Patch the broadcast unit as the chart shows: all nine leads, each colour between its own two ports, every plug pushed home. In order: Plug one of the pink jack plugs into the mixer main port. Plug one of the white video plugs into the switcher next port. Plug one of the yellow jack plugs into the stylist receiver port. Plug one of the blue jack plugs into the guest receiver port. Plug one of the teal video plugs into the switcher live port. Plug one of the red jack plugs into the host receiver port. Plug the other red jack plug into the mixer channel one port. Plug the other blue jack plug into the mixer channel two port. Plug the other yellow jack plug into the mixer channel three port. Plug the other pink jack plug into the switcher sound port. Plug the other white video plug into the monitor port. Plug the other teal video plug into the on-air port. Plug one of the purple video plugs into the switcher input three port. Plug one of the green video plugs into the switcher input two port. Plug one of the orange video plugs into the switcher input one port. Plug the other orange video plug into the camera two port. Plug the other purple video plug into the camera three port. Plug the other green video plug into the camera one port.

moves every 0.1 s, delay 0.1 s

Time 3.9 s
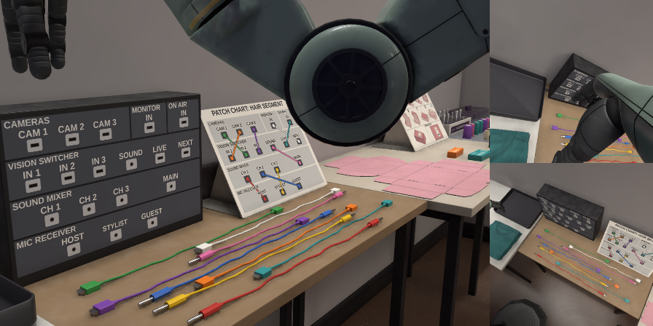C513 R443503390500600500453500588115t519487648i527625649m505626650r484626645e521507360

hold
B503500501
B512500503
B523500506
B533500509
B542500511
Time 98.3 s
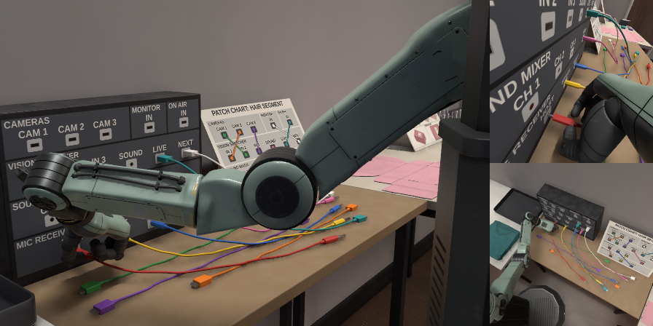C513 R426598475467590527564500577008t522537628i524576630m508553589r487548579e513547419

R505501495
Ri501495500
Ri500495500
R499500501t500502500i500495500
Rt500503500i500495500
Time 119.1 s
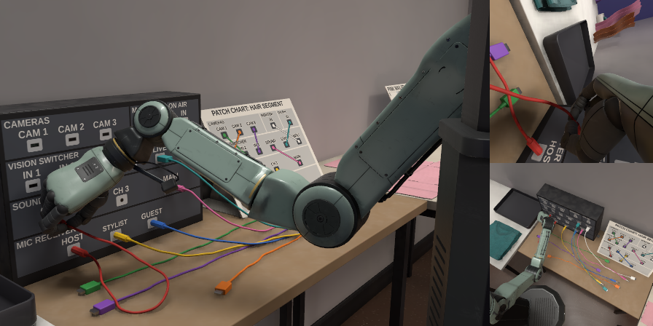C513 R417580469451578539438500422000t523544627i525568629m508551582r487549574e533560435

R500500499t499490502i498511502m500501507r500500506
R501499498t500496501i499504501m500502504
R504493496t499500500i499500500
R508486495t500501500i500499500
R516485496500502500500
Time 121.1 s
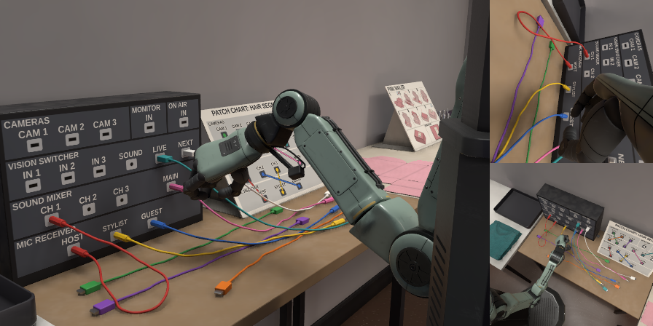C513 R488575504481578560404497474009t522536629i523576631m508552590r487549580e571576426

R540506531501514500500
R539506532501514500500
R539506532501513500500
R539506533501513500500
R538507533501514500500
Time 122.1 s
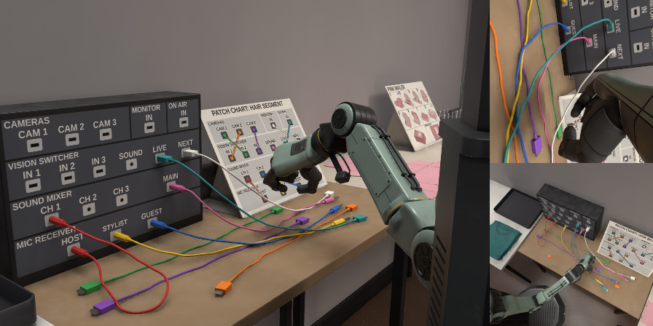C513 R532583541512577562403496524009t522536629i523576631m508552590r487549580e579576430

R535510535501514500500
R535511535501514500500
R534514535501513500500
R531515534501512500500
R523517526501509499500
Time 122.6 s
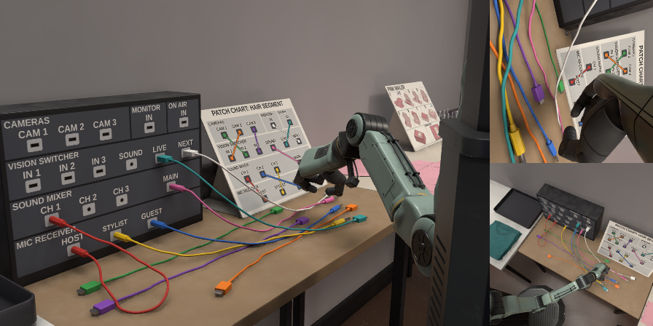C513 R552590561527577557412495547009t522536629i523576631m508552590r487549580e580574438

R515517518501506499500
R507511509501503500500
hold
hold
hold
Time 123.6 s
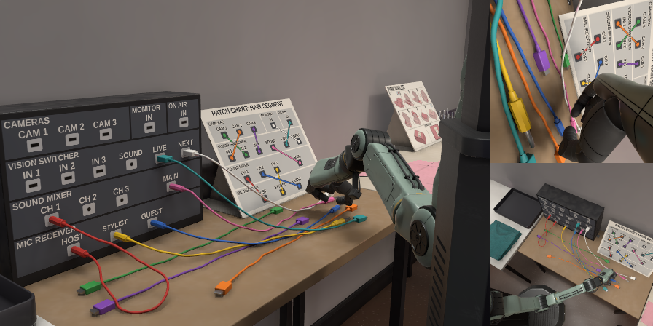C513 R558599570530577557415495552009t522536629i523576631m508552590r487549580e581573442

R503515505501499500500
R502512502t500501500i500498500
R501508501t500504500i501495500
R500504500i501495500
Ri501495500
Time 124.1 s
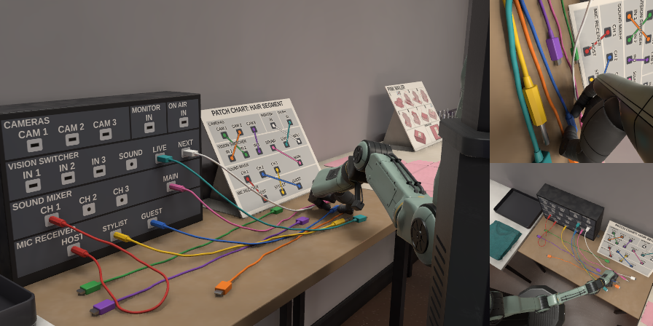C513 R559605572529576557414495551004t521539629i524572631m508552590r487549580e582573443

Rt501502500i501495500
Rt501502500i500495500
Rt501503500i500497500
Rt501504498i500495498m500500499r500500499
Rt502509496i502491495m500499496r500500496
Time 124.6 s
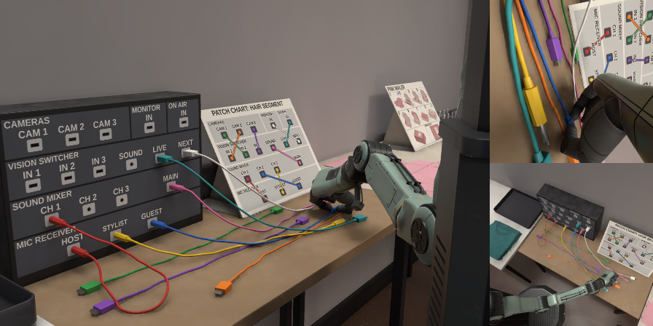C513 R559605572529576558414494551001t521540629i524568631m508552590r487549580e582573443

Rt503513493i503487492
Rt502513494m500500496r500500496
Ri502487493m500500496r500500497
Rm500500496r500500497
R500500499t502513494m500500496r500500497
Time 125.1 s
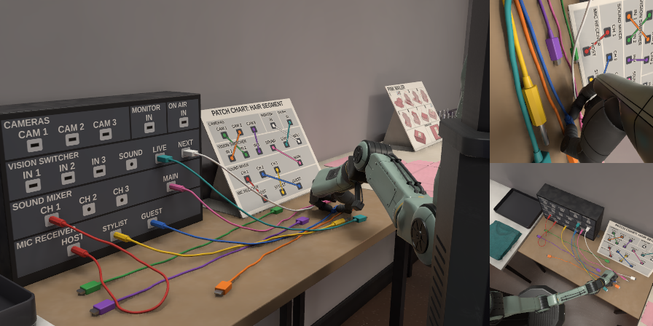C513 R559604572529576558414494551000t522541629i526567631m508552583r487549574e582573443

R499491499m500500496r500501497
R497480496500499500500t502512495i501488494m500500496r500501497
R490474485500497500500t502508497i500492496m500500496r500501497
R482475473500494499500m500501497r500501497
R475478465500492499500
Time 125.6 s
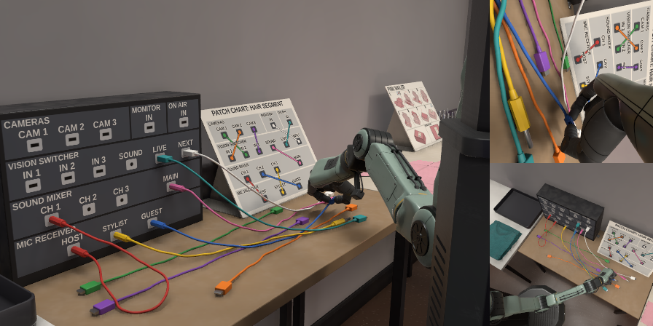C513 R555595565527576559412495546000t522540629i525567632m508552577r487550569e581574439

R472482462500491499500t501509496i501491495m500502499r499502499
R471485461500490499500t502511495
R469486461500490499500t502512494i502489494
R468487461499490499500t502513494i502488493
R467488461499489499500t502514493i503487492
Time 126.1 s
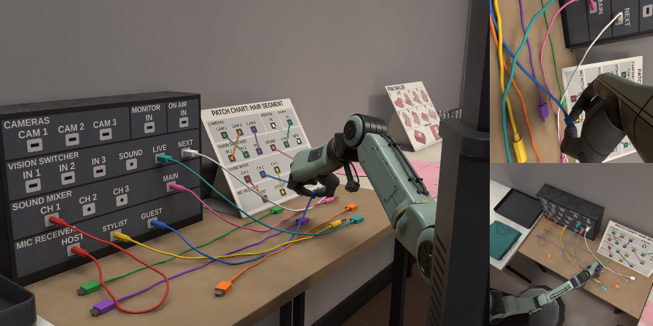C513 R538585544517575564405497529001t521540629i524567632m508554576r486552568e580577428

R466489462500489499500
R465490463500489500500
R464491463499489500500
R464491463499489500500
R463492464500489500500
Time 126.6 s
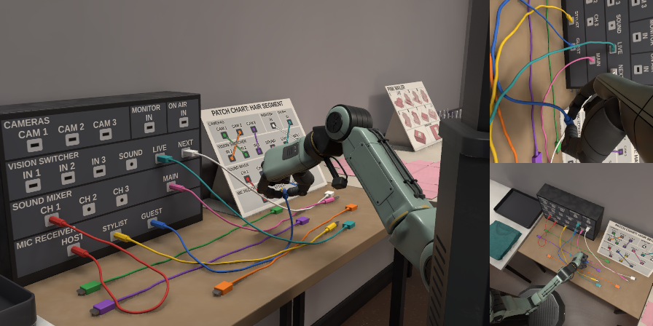C513 R520580525506575566401498511000t521541629i528567632m508554576r486552568e580578421

R462493466500489500500
R462493466499488499500
R461493467499488500500
R460495468500488500500
R460495469500488500500
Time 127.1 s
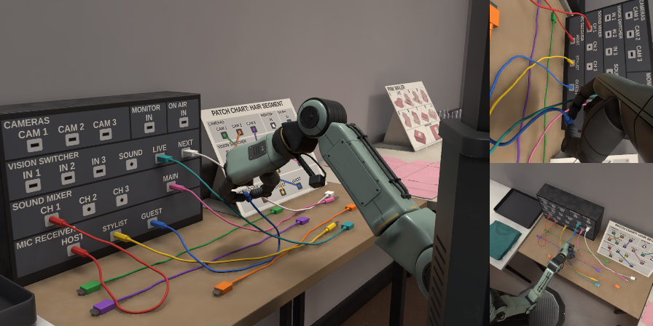C513 R498576506493575566401499490000t521541629i528567632m508554576r486552568e577578419

R459496471499488500500
R457497472499488500500
R457498473500488500500t504513494
R456499474499488500500
R455499476499488501500
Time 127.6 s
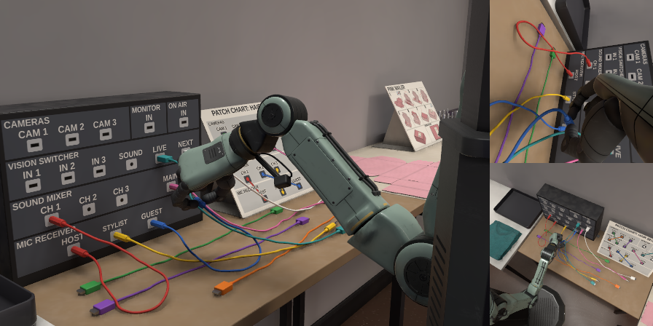C513 R474575490479575563405501468001t522541629i528567632m508554576r486552568e570577421

R454500478499489501500
R453502481499489500500
R452503484500488500500
R452505488500489501500
R454506493499490501500
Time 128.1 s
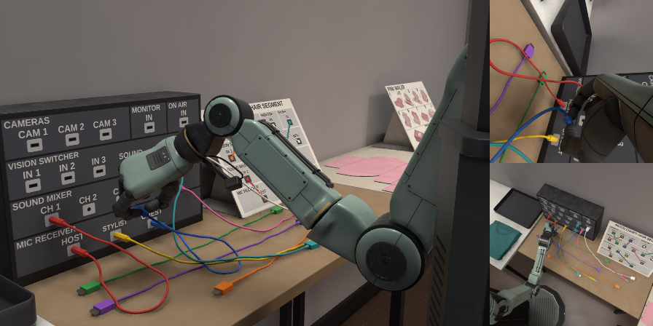C513 R445576478466575557415501447001t522541629i528567632m508554576r486552568e553571427

R462506500499493501500
R472505505499496501500
R485503504
R496500502500499501500
Rt503512494i499488493r500500499
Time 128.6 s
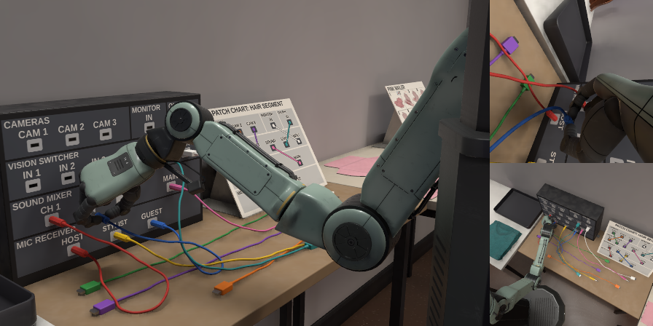C513 R431578478462576553419500441001t522541629i528567632m508554576r486552568e544567431

Rt502508496i498492495
Rt503507497i499493496
Ri501494497
Rt502507497
R501500500
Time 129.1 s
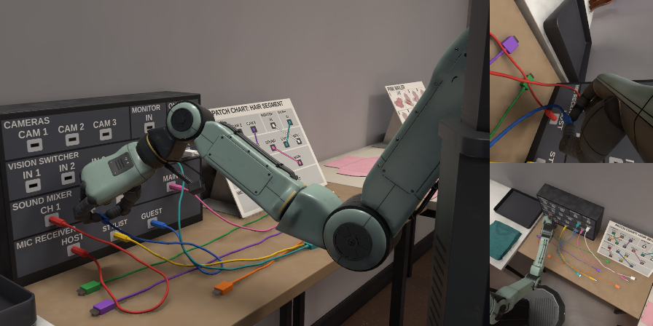C513 R432578479461575553419500441001t524540630i525567631m508554576r486552567e544567431

hold
R500500500
R500500501500498499500
R501499502499493499500
R503498504498489499500t500507497
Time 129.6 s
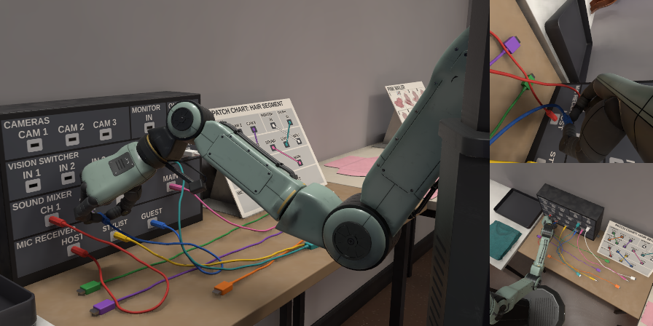C513 R432578479459576551422500437001t524540630i525567631m508554576r486552567e544567432

R504499506497486498500t500508496i501493496
R503499506498487497500t500509496i502492496
R502498504498489498500t500510495i502491495
R501499502498493499500t500511494i502490494
Rt501513494i502488493
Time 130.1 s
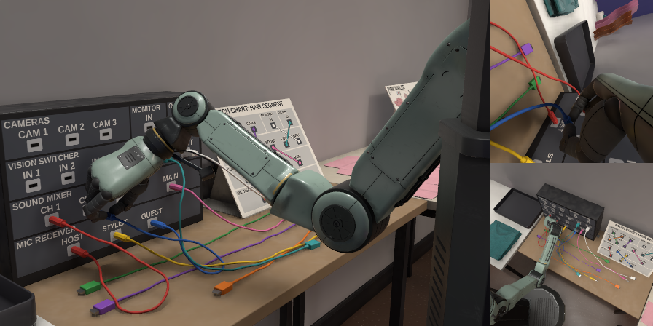C513 R433578481452579538437500422001t523541629i525567632m508554576r486552567e541563439

Rt500509496i501492495
Rt500507497i501494497
hold
R499499501i501493496
R498499502
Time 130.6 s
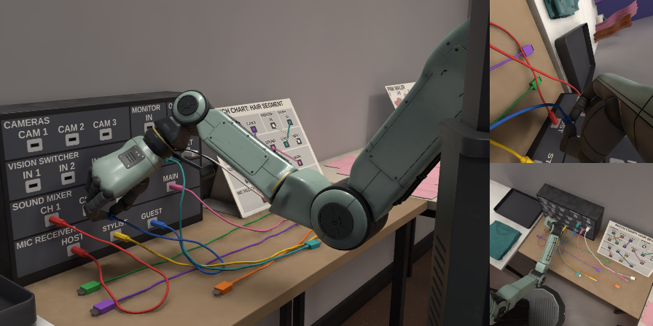C513 R433578481452579538437500422001t523541629i524567632m508554576r486552567e541563440

R497499503
R496499503
R496499503
R496500504
R496500503
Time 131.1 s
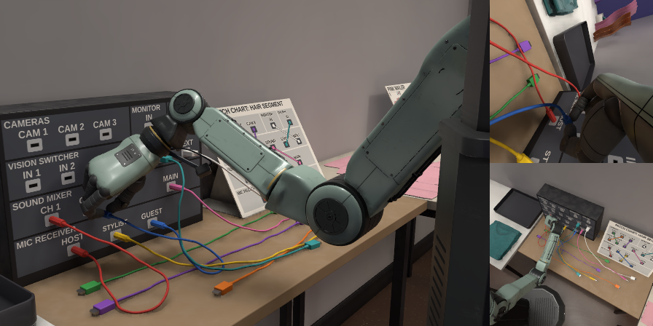C513 R431578483452579538437500422001t523541629i524567632m508554576r486552567e539561441

hold
hold
hold
hold
R498500502t500509495i502491495r500500501
R495500505t500510495
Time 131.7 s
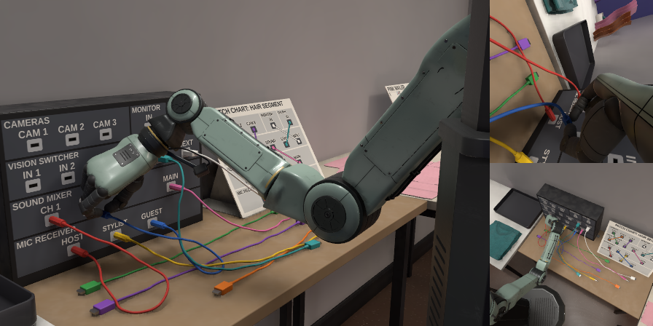C513 R430578483452579538437500422001t523541629i524567631m508554576r486552567e538560442

R493500505t500511494i502489494
R494500505t500508496i501492496
R496500504t500503499i501497499
Rt500499500i500501500
R499500501
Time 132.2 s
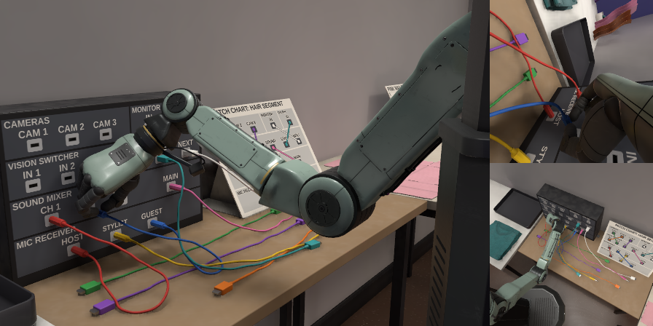C513 R427577485452579538437500422001t523541629i525567631m508554576r486552568e536559443

Rt500498500i500502500
Rt500498500i500502500
Rt500496500i499503500
Rt500495500i499508500m500499506r500498504
Rt500497500m500499507r501497508
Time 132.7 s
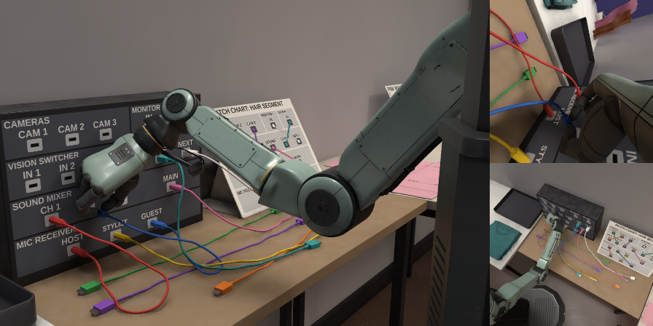C513 R427578485452579538437500422004t522538629i524569631m508554576r486552568e536559443

Rt500500499i500504499m500500507r501497508
Rm500500507r500499506
Rt500502500m500499506r500500504
Rt500501500m500499505r500500503
R503500498
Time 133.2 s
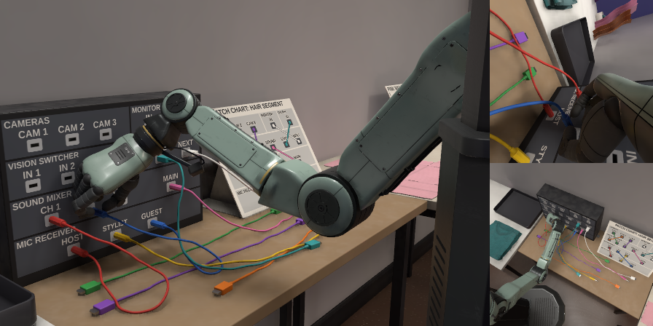C513 R427578485452579538437500422008t522537629i524576630m508553588r487549578e536559443

R507502495
R510503493
R512504492i500498500
R510504494t500504500i500495500
R506504496
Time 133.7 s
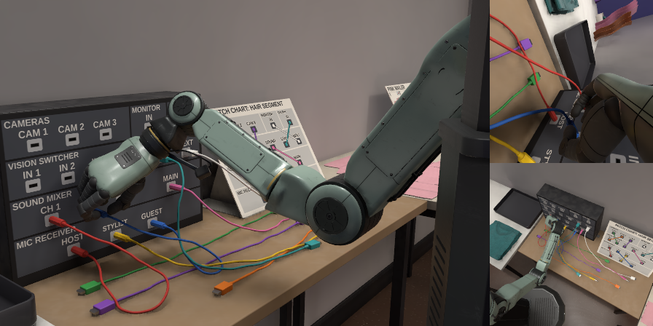C513 R431579483452579538437500422007t522537628i524575630m508552589r487549579e540562441

R502502498i501495500
Rt500502500i501495500
Rt500502500i501495500
R499500501t500503500i500495500
Rt500504500i500495500
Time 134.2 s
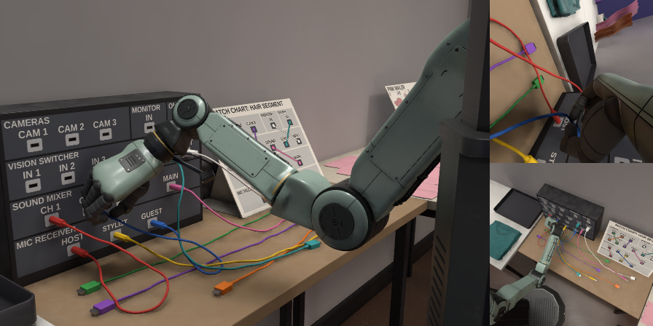C513 R433580481452579538437500422000t522542629i525566631m508552589r487549579e541563440

R499500501t500504500i499500500
R497500503t500504498i501496498
R495500505t501512494i502488493m500500497r500500497
R493500506t502518490i504482489m500500496
R492501507t502519489i504481488r500500496
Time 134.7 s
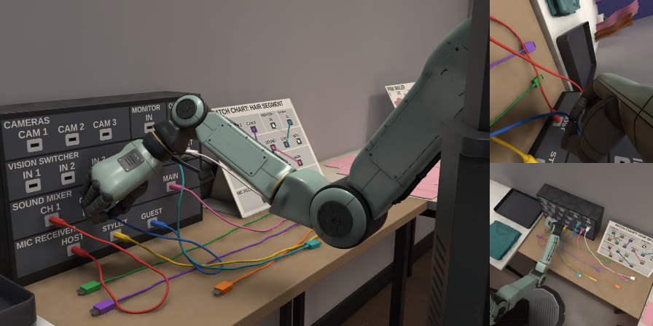C513 R432580482452579538438500422000t523545628i525564630m508552589r487549579e540562440

R491500508i504482489m500500496r500500497
R492500507m500500496r500500497
R493500506m500500496r500500497
R494500506m500500496r500501497
hold
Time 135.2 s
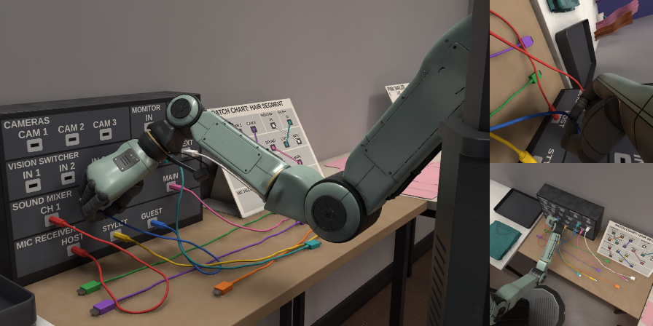C513 R429580484452579538438500422000t523545627i525563629m508553581r487549573e538560442

R495500505m500500496r500501497
hold
Rm500501497r500501497
Rt502518491i504483490
R498500503t500512494i502489494m500500502r500500501
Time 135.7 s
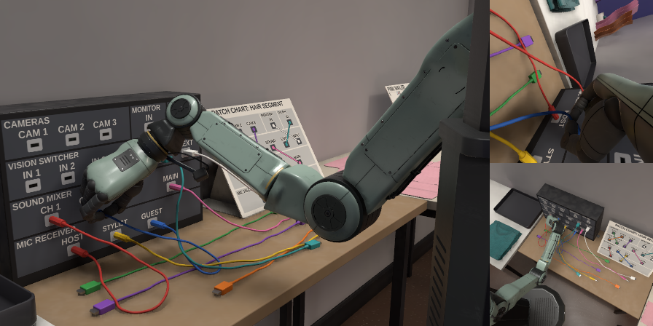C513 R429580484452579538438500422000t524545627i525563629m508553576r487551568e538560442

R500499500t499501499i500502499m500498508r500499506
R500500500t499493501i498511501m500499508r500499509
R500500500499500499500t498492501i496512501m500500507r500500508
R500500499t499491502i497511501m499501507r500499506
Rt500496501i499504501
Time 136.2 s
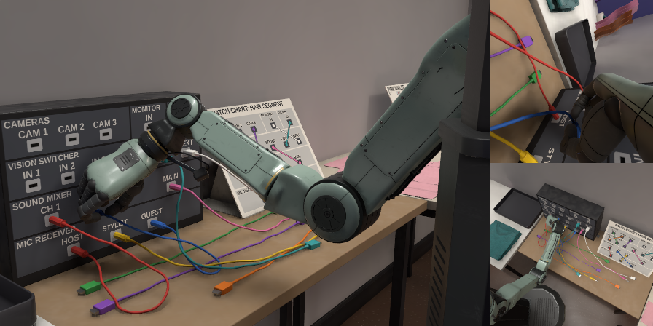C513 R430580484453580538437500422007t522537628i524576630m508552587r487549578e538560442

R502500499t500499500i500500501
R503499499t500502500i500498500m500500501
R502499499t500505500i501495500
R501500499i501494499
Ri501494500
